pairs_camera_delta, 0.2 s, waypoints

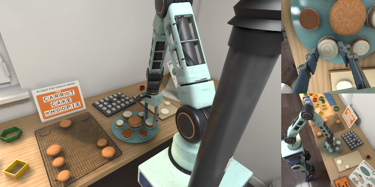R 54 148 932, -3 86 51, -72 -38 58, 53. Base. Camera 647, 3 -86 -50

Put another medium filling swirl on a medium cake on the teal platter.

position x=+0 y=+0 z=+0 grip=+10 | base forward=+0 left=+0 turn_left=+0.0
